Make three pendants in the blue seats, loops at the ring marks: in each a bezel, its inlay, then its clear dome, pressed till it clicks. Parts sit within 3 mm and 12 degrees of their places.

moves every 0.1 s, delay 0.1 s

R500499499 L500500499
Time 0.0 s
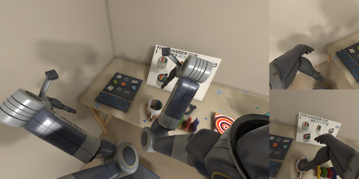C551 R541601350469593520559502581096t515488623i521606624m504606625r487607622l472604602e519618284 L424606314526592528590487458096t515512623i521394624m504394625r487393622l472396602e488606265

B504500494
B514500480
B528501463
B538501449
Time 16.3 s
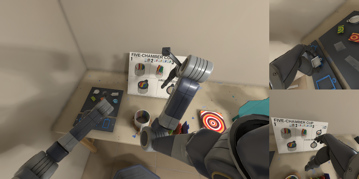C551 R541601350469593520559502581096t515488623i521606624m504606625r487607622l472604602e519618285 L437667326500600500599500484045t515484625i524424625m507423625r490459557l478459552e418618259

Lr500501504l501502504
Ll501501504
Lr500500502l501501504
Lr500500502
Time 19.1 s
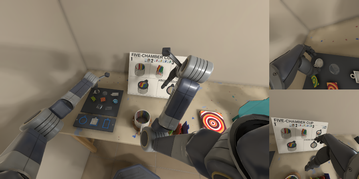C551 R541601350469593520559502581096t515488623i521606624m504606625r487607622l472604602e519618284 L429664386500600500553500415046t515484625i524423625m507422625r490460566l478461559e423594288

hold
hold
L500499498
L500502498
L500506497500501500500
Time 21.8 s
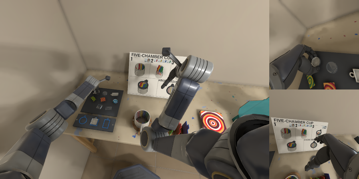C551 R541601350469593520559502581096t515488623i521606624m504606625r487607622l472604602e519618284 L429670386500600500551500414034t515479625i524430625m507430626r490460563l479461557e426595289

L500488499t500490498
L500484499m500505499r500500497l500500498
L500483498500501500500r500499497l500500498
L500487495500504500500
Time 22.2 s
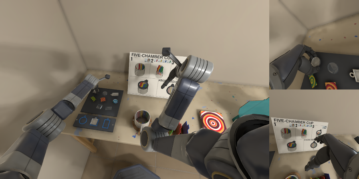C551 R541601350469593520559502581096t515488623i521606624m504606625r487607622l472604602e519618284 L429665386500600500551500414033t514479624i523431625m506430625r490460560l479460554e422595288

L499492489500511500500e479503488
L497496481500520499500i500505499r500499498l500499499e469509478
L495499473500529499500e464512468
L494500468500536500500
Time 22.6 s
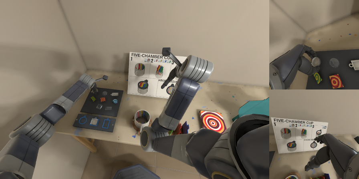C551 R541601350468593520559503581096t515488623i521606624m504606625r487607622l472604602e519618284 L429662381500600500536500407033t514479624i524431625m506430625r490459558l479460552e414597282

L494499466500538500500r499499499l500499499
L494499467500538500500
L495499467500538499500
L495499467500539499500
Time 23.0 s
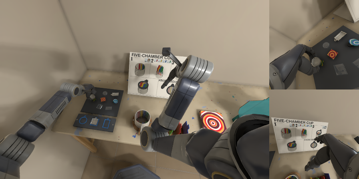C551 R541601350469593520559502581096t515488623i521606624m504606625r487607622l472604602e519618285 L426662368499600500483500402033t514479624i524431625m506430625r490458556l478459551e401601267

L494500466499539500500
L494499466499540500500
L495499466500540499500e494494499
L495499466500540499500
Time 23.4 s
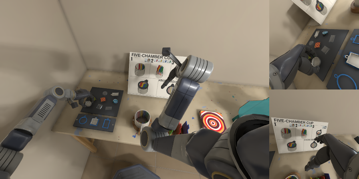C551 R541601350469593520559502581096t515488623i521606624m504606625r487607622l472604602e519618284 L423662353499600500431499428033t514479624i524431625m506430625r490458556l478458551e396602260

L494500465499539500500
L494500466499539500500
L495501467499538500500
L495503471499534500500
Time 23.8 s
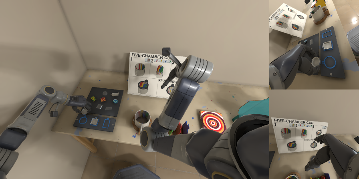C551 R541601350469593520559502581096t515488623i521606624m504606625r487607622l472604602e519618284 L421663339500600501402500478033t514479624i524431625m506430625r490458556l478458551e394599261

L497504477499526500500e500492510
L499504486499516500500
L499502493499508500500
hold
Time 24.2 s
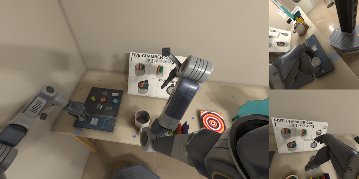C551 R541601350469593520559502581096t515488623i521606624m504606625r487607622l472604602e519618284 L419665329500600501401500517033t514479624i524431625m506430625r490458556l478458551e394597263

L500499498
hold
hold
L501500499
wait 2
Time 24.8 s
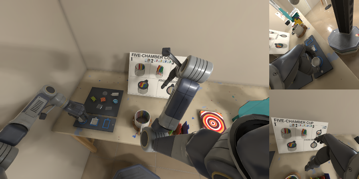C551 R541601350469593520559502581096t515488623i521606624m504606625r487607622l472604602e519618284 L419665329500600500402500519033t514479624i524431625m506430625r490458556l478458551e394597264

hold
L502500499
L503501499
L503502498
L502503498
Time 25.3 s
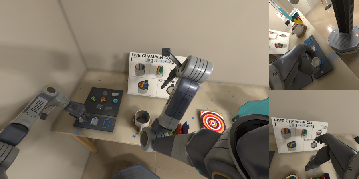C551 R541601350469593520559502581096t515488623i521606624m504606625r487607622l472604602e519618284 L420666329500600500402500519033t514479624i524431625m506430625r490458556l478458551e395597264

L501504499
L501503499
L501501499
hold
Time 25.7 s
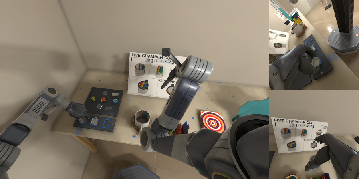C551 R541601350469593520559502581096t515488623i521606624m504606625r487607622l472604602e519618284 L420667328500600500402500519033t514479624i524431625m506430625r490458556l478458551e395598264

L501500499
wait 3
Lt500495499i499503499m500503499
Lt501500500i500501500m500501500
Lt500501500i500498500m500498500
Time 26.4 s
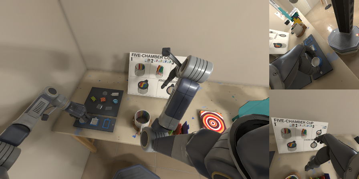C551 R541601350469593520559502581096t515488623i521606624m504606625r487607622l472604602e519618284 L420667328500600500402500519034t514480624i524431625m506430626r490458556l478458551e395598264

Lt500502500i500497500m500497500
Lt500503500i500496500m500496500
Li500497500m500497500
Lt500501500i500497500m500497500r500501502l500501501
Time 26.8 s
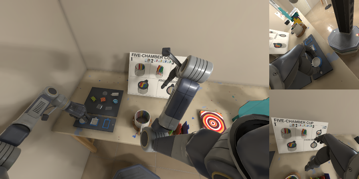C551 R541601350469593520559502581096t515488623i521606624m504606625r487607622l472604602e519618284 L420667328500600500402500519041t514483625i524427625m506426626r490458556l478458551e395598264

Lt500499500r500501504l501503503
Ll501502505
L500499499r500501506
L500497499l500500502
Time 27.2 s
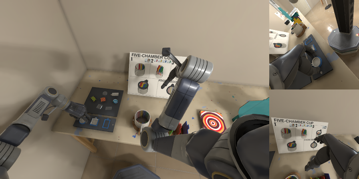C551 R541601350469593520559502581096t515488623i521606624m504606625r487607622l472604602e519618284 L420667328500600500402500519042t514482625i524425625m506425626r490459561l479461555e395598264

L501493499r500501505l500500502
L501489499t501500500r500500502
L501486499r500500502l501500502
L502486501500499501500
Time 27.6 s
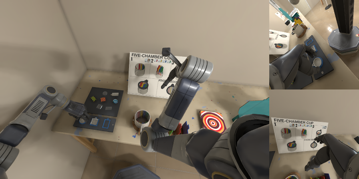C551 R541601350469593520559502581096t515488623i521606624m504606625r487607622l472604602e519618284 L420663328500600500402500520042t515482625i524425625m506425626r490460565l478461558e394597263

L504488503500496500500l500500502
L510492510500489500500
L519496521500478500500l500500501
L528499530500469500500e506506502
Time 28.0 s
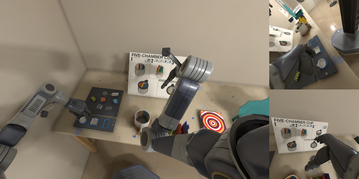C551 R541601350469593520559502581096t515488623i521606624m504606625r487607622l472604602e519618284 L424660334500600500400500502042t515482625i524425625m506425626r490460566l478461559e395598263

L533499536500463500500e507507502
L536499539500459500500e509508503
L537499540501458500500
L537500540501458501500
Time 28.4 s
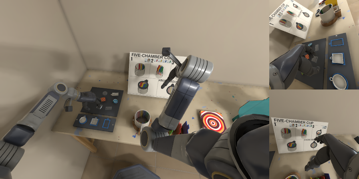C551 R541601350469593520559502581096t515488623i521606624m504606625r487607622l472604602e519618284 L437660348500600499412499452042t515482625i524425625m506425626r490460566l478461559e397600264

L537500540501458501500e526512516
L537499541502459500500e540520518
L537500540502459500500e552520522
L535503537501460501500e556512524
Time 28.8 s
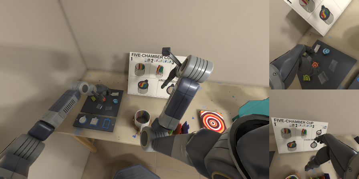C551 R541601350469593520559502581096t515488623i521606624m504606625r487607622l472604602e519618284 L454660368500600499463499407042t515482625i524425625m506425626r490460566l478461559e414607273

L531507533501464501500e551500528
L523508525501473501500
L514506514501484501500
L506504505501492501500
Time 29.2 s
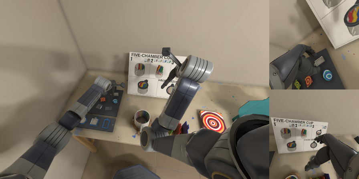C551 R541601350469593520559503581096t515488623i521606624m504606625r487607622l472604602e519618284 L464663379500600499501499400042t515482625i524425625m506425626r490460566l478461559e428606281

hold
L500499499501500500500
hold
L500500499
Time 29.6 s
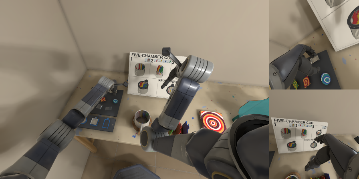C551 R541601350469593520559502581096t515488623i521606624m504606625r487607622l472604602e519618284 L465663380500600500505500400042t515482625i524425625m506425626r490460566l478461559e431605283

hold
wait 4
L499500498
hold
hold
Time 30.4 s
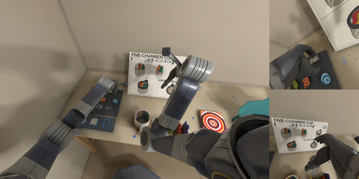C551 R541601350469593520559502581096t515488623i521606624m504606625r487607622l472604602e519618284 L464664380500600500505500400042t515482625i524425625m506425626r490460566l478461559e431605283

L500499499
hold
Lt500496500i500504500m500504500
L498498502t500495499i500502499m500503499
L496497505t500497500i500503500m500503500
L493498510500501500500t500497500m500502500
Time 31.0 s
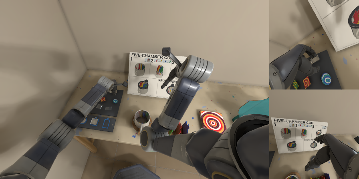C551 R541601350469593520559502581096t515488623i521606624m504606625r487607622l472604602e519618284 L464663381500600500505500400035t515478624i524428625m506428625r490460566l478461559e431604284

L491499514t500494499i499503500m500503499r500500497l501500498
L492500512t500499500i500501500m500501500r501500500l501500500
L496500507t500502500r500500501
L498499502i500499500
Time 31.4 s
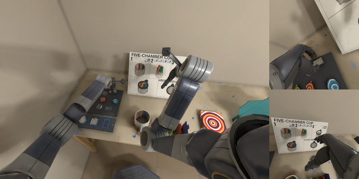C551 R541601350469593520559503581096t515488623i521606624m504606625r487607622l472604602e519618284 L461664386500600500504500400031t515476624i524430625m506429625r491460566l479461559e433600287

Lm500499500l500500501
L499499498500501500500
hold
hold
